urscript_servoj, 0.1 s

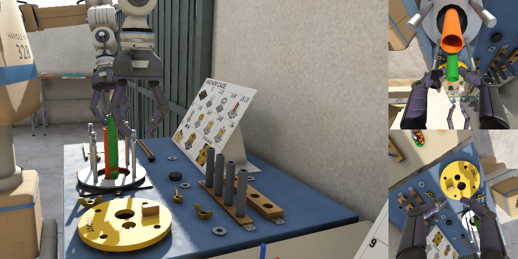R joints 135 44 -127 131 -67 20 21, 307 -300 221, 0 0 -100, -87 50 0, 26, tips 0 -22 146, 0 21 146. L joints 102 13 -102 117 -49 -1 15, 295 -23 181, 0 -47 -88, 100 -1 0, 19, tips 0 16 145, 0 -19 146. Torso joints 549. Base. Camera 182 -869 367, 38 89 -24, 92 -38 3
servoj([2.3513, 0.7624, -2.2183, 2.2845, -1.1723, 0.3478, 0.3682]) # right
rq_move(202) # right
set_thumb([0.000, -0.022, 0.146]) # right
set_index([0.000, 0.021, 0.146]) # right
servoj([1.7869, 0.2218, -1.7829, 2.0470, -0.8530, -0.0258, 0.2578]) # left
rq_move(217) # left
set_thumb([0.000, 0.016, 0.145]) # left
set_index([0.000, -0.019, 0.146]) # left
set_torso([0.549])
set_base([0.000, 0.000, 0.0000])

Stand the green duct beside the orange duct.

rq_move(246) # left
set_thumb([0.000, 0.002, 0.140]) # left
set_index([0.000, 0.004, 0.136]) # left
set_base([0.000, 0.000, 0.0001])
